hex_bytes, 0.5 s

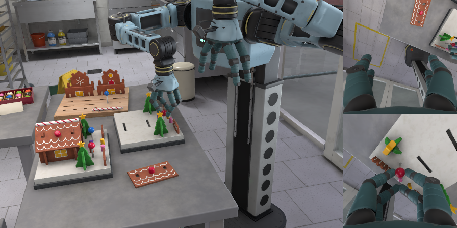R -36 472 1079, 1 100 2, -86 0 51, 14, tips 18 -15 131, 19 16 131, -19 5 127, -19 -7 128. L 120 263 823, 0 100 0, -56 0 83, 112, tips 19 66 131, 19 -66 131, -19 -66 131, -19 66 131. Base. Camera 563, -2 41 91, 100 4 0

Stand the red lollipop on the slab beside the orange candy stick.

804808835800800800FF3800800800800800800800800800800800800800800800800800800000800800800800800800800800800800800800800800800
